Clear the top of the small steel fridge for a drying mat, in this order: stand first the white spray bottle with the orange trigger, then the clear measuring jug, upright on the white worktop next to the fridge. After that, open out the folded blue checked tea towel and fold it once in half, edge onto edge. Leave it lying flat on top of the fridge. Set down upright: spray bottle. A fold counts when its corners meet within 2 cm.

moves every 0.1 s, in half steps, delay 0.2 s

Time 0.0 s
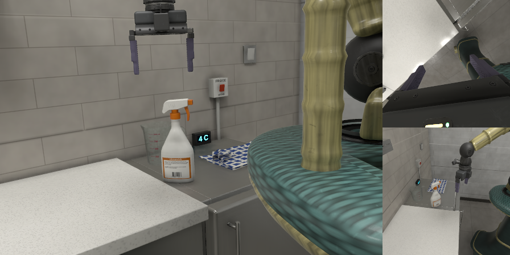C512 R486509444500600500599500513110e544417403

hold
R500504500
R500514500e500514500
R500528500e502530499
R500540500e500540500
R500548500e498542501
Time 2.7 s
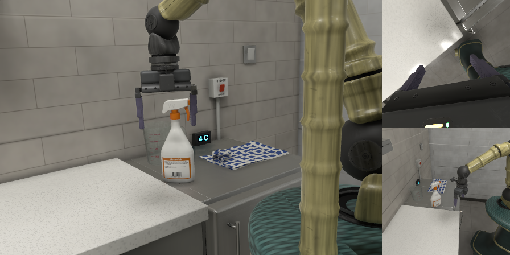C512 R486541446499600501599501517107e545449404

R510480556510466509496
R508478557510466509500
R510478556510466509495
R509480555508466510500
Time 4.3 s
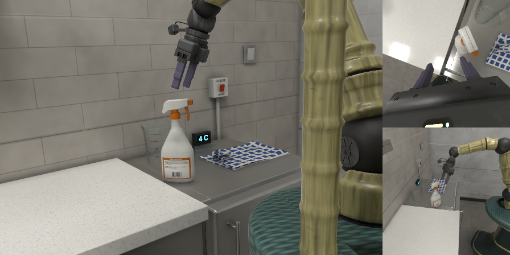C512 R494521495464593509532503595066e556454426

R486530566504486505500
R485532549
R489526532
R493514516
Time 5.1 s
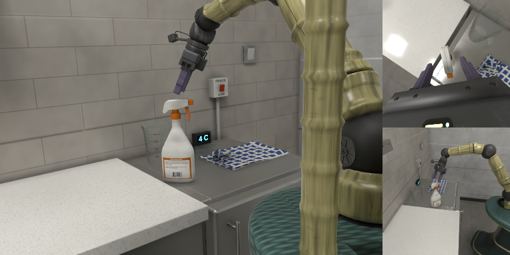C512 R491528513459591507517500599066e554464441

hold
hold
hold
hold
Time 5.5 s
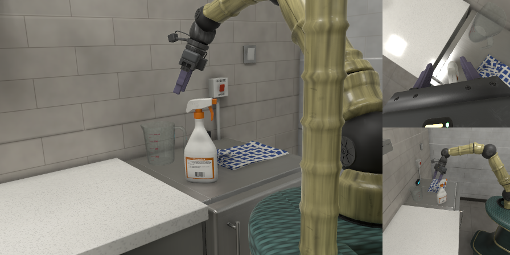C512 R491528512458591507517500599066e554464441

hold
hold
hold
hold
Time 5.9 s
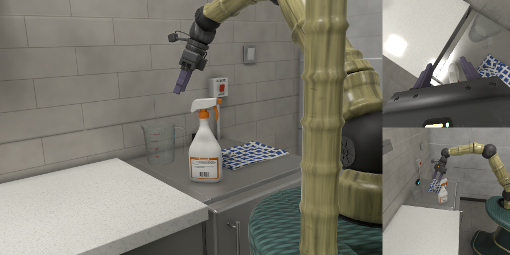C512 R491528512458591507517500599066e554464441

hold
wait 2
R517506500500502500500
R536512498500506500500
R557520496500510500500
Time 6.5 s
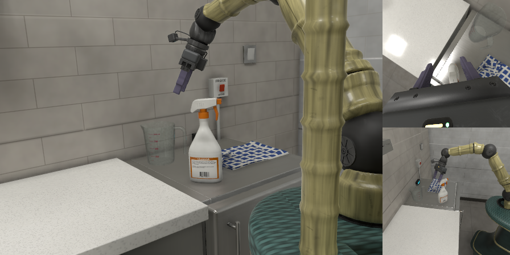C512 R492528512459591507518500598066e554464440

R567530494500510500491
R556540495500508500500
R542546496500508500492
R523544497
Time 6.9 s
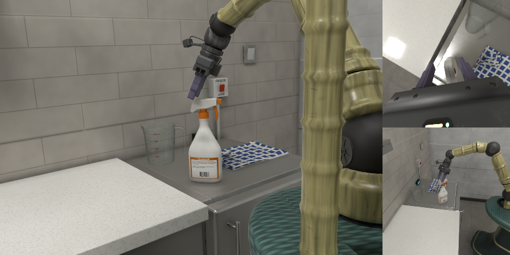C512 R505535511459591510524500597057e561460437

R512536497
R506522498
hold
hold
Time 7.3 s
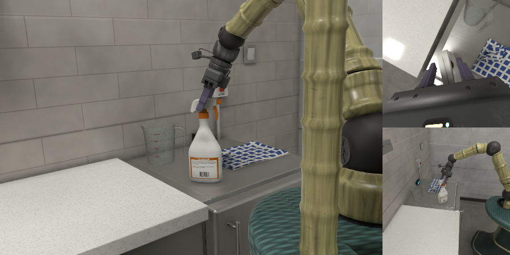C512 R508543511459591511526500597050e563461438

R500498500500500500460
R500498500500500500460
R500500500500500500465
hold
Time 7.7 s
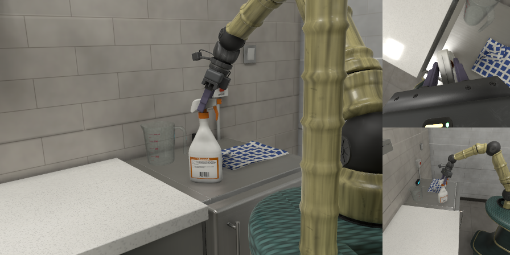C512 R508543511459591511526500597024e563461438

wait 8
R499490498
R497480497
R491460495
R490450491
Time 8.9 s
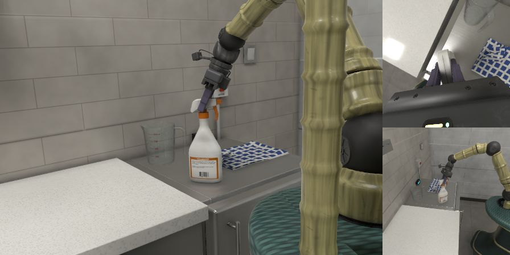C512 R508542511459591511526501597024e562460438

R493452492
R496466495
R499480498
hold
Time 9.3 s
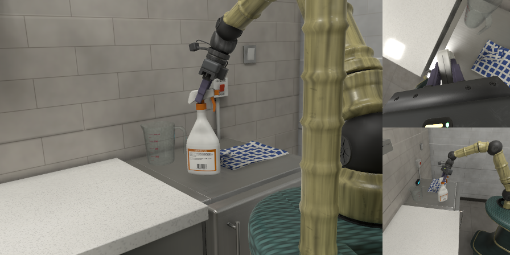C512 R506534509459591510526501597024e562458435

hold
R488496487
R472496475
R451494455
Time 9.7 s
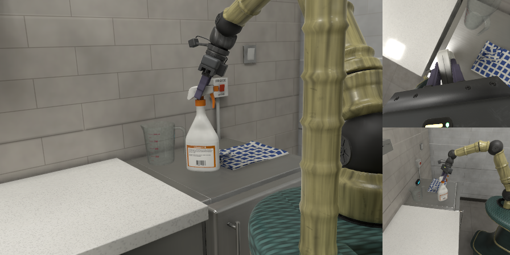C512 R506533509459591511526500596024e561458434

R438494443
R431494435
R431494435
R429494436
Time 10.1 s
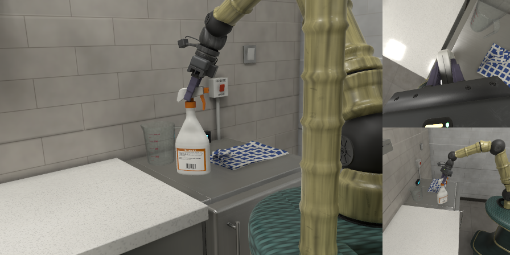C512 R494533499459591511526500597024e557455428

R429494436
R431494435
R431494435
R431494435
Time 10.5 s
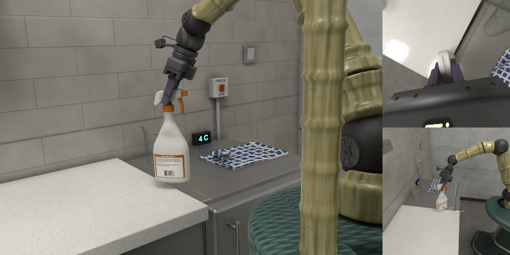C512 R478533486459591511526500597024e551454423

R429494436
R429494436
R431494437e460504475
R431494435e458504476
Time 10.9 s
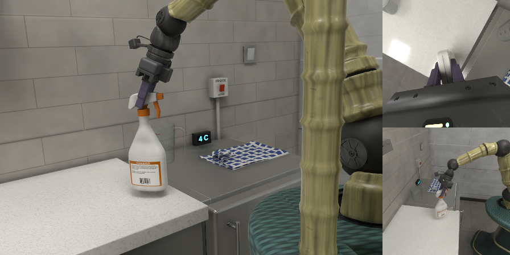C512 R463532472460591511526500597024e543454418

R430494433
R431494437
R432494439
R429494436
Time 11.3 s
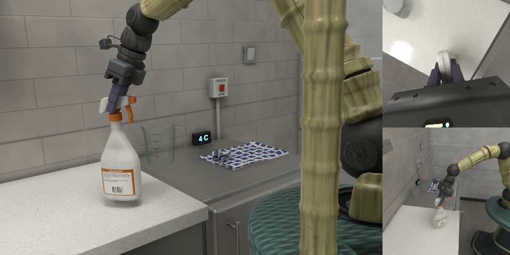C512 R447532458460591511526500597024e534456413

R428494434
R431494435
R434496438
R444508447
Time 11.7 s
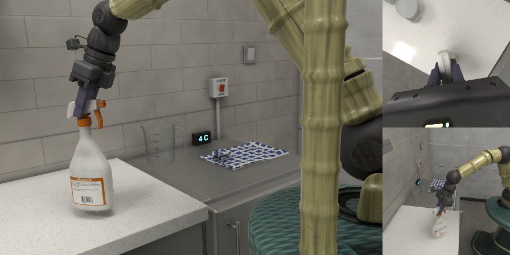C512 R431532444460591511526500596024e524460409

R455520458
R476522477
R492518490
R502508499
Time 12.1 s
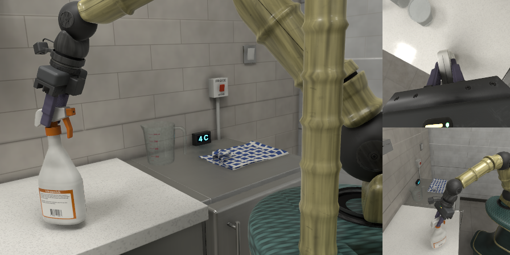C512 R420535435459591511526500597024e517463406

hold
hold
R502502499500500500532
hold
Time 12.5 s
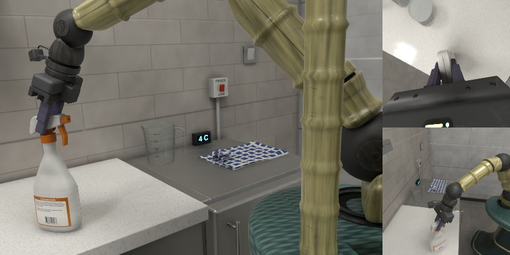C512 R419538434459591511526500597024e516464406

hold
hold
hold
hold
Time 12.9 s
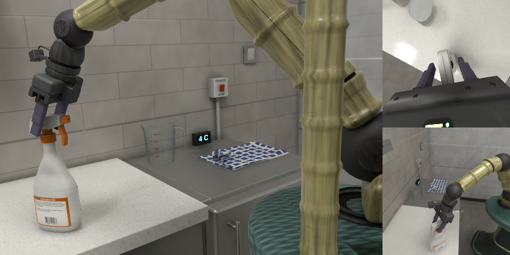C512 R419538434459590511526500597056e516464406

hold
R504484498
R509464496
R516440498
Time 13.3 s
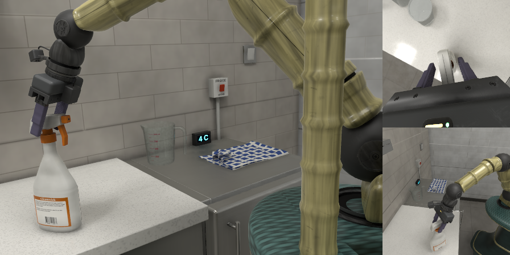C512 R419538434459591511526500597056e516464405

R523428504
R529438529502504504500
R537462559505508507500
R535494581507510508500
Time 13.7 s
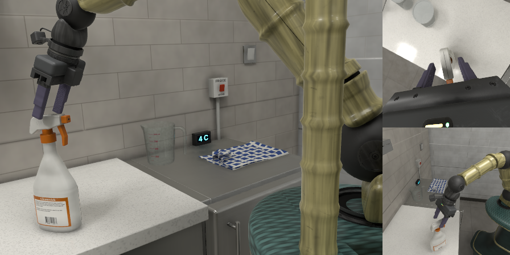C512 R423525434459590512526500596056e522459405

R533518592507512508497
R534532599506514510500
R533530597506512510500
R535528596508512510500
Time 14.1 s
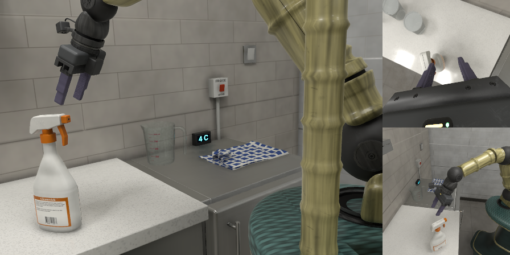C512 R431525452454587520534497594053e528458410

R533530597508512510500
R533530597508512510500
R535530598508514510497
R535528598509514511500
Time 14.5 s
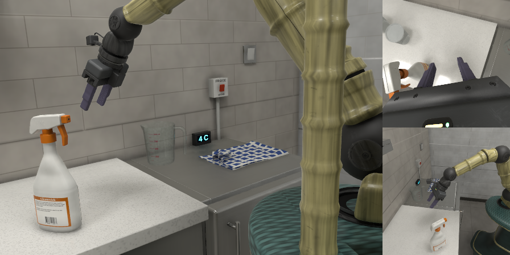C512 R438532473450582528543495590053e530459417

R535530596508512510500
R533528597508512510500
R534528599508512510500
R535528598509512511500
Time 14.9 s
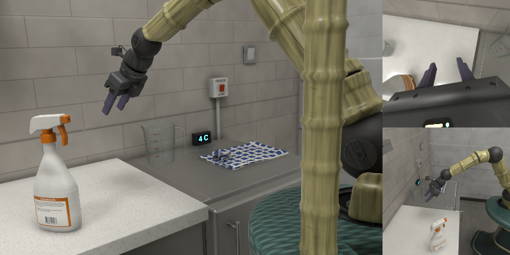C512 R445538495448576538552493585050e532464427

R535528596509514511497
R534528594508514510500
R535528596508512510500
R535530598508512510500
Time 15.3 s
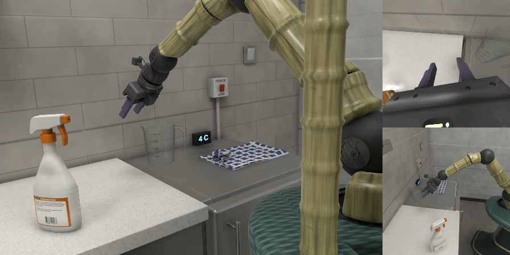C512 R453544516446569548561493579047e534470439

R535530596508512510500
R529530594508512510500
R525532593508512510500
R506534584507508506500
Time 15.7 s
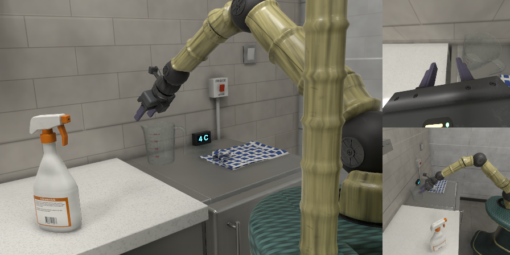C512 R460551537446562557568493573047e537481452

R487536568504504505500
R478530546
R481522527
R487508512
